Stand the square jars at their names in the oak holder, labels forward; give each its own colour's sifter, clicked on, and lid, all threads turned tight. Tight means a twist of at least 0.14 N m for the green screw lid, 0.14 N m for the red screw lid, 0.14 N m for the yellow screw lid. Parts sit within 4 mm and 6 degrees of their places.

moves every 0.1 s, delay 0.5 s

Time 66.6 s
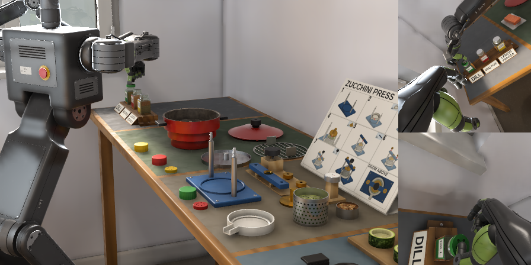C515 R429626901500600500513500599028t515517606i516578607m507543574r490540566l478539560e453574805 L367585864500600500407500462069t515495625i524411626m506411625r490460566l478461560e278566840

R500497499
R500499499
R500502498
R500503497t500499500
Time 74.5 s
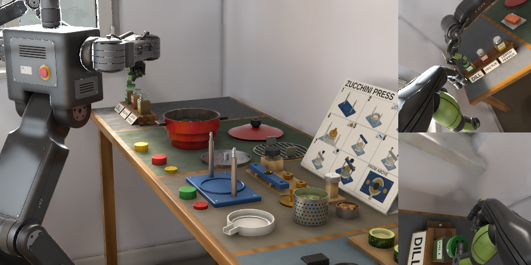C515 R429626901500600500513500599030t516516607i516578607m507544574r490540566l478539559e454574805 L367585864500600500407500462069t515495625i524411626m506411625r490460566l478461560e278566840

Rt501497501
R501513498
R500513500t501495502
R501513500t502494502
R502513500
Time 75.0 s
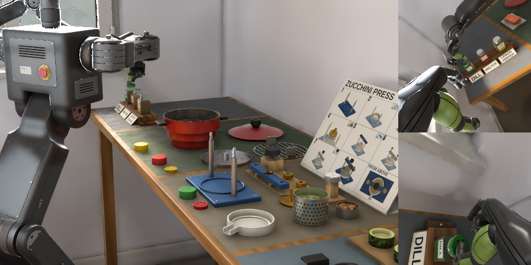C515 R429626901500600500513500599028t515518606i516578607m507544574r490540566l478539559e454574805 L367585864500600500407500462069t515495625i524411626m506411625r490460566l478461560e278566840

R503513499
R503513498t502495501
R502513497t502495501
R500512498
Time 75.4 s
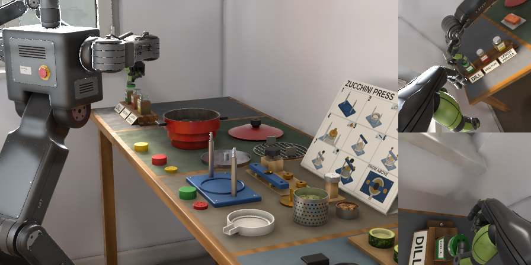C515 R429626901500600500513500599028t515518606i516578607m507544574r490540566l478539559e453574805 L367585864500600500407500462069t515495625i524411626m506411625r490460566l478461560e278566840

R500504499t501494501
R500497499
R500499499t501494501
R500502498
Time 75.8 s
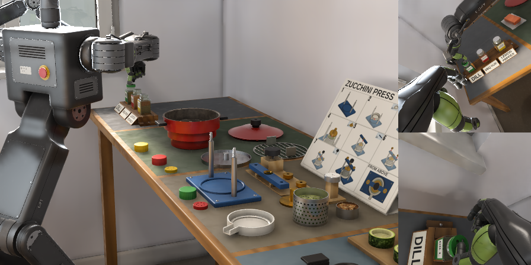C515 R429626901500600499513500599029t516517607i516578607m507544574r490540566l478539559e453574805 L367585864500600500407500462069t515495625i524411626m506411625r490460566l478461560e278566840

R500503497t500499500
hold
Rt500499500
Rt500500499
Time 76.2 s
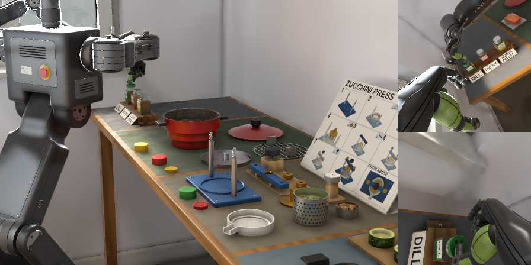C515 R429626901500600499513501599033t517513608i516578607m507544574r490540566l478539559e453574805 L368585865500600500407500462069t515495625i524411626m506411625r490460566l478461560e278566840

hold
R501500498t500501499
R501497497
R499496487
R497497476t499501499
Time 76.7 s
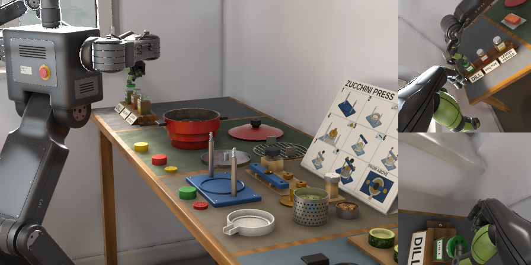C515 R429626901500600500513500599033t516513608i516578607m507544574r490540566l478539559e454574805 L367585864500600500407500462069t515495625i524411626m506411625r490460566l478461560e278566840

R498503479t499501500
R499508491
R499509498
R499506500
hold
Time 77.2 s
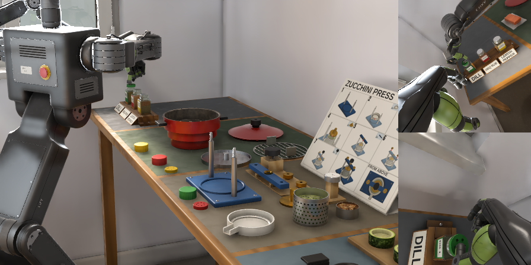C515 R429625899500600500513500599031t516515607i516578607m507544574r490540566l478539559e456573804 L368585865500600500407500462069t515495625i524411626m506411625r490460566l478461560e278566840

hold
hold
hold
hold
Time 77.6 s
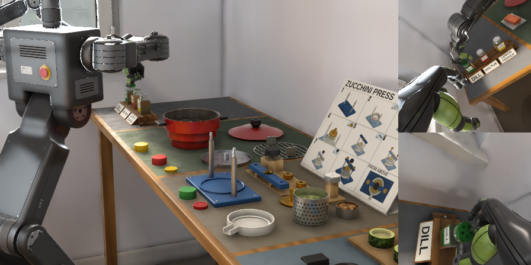C515 R428628894500600500513500599030t515516607i516578607m507544574r490540566l478539559e461574802 L368585864500600500407500462069t515495625i524411626m506411625r490460566l478461560e278566840

Rt502511499i502488500
R500500498
Rt502511499i502489500
Rt500498499i500502499
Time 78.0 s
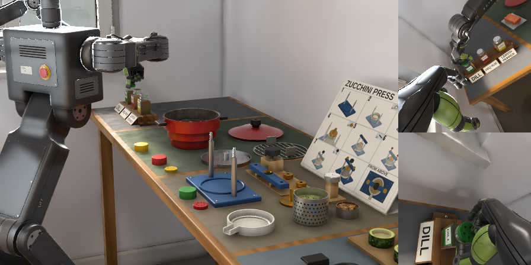C515 R428629894500600500513500599030t515516607i516578607m507544574r490540566l478539559e461574802 L368585864500600500407500462069t515495625i524411626m506411625r490460566l478461560e278566840

Rt499500499i499500498m500500498r500500498l501500499
R501499499t500503498i500497497m500500497r500500497l501500497
R500495499t500504499
R500491498t501506499i501494499m500500497r500500497
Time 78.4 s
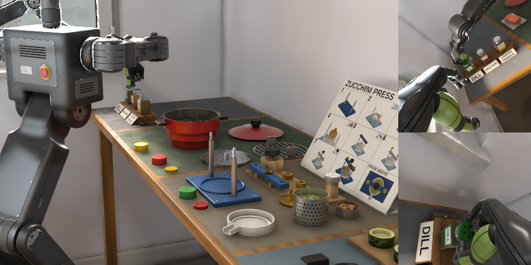C515 R428629894500600500513500599020t517522607i517571608m507544574r490540566l478539559e461574802 L368585864500600500407500462069t515495625i524411626m506411625r490460566l478461560e278566840

R500492498m500500497r500500497l500500498
Rm500500497l500500498
Rt500506499i501494499m500500497r499500497l500501498
Rm500500497l500501498
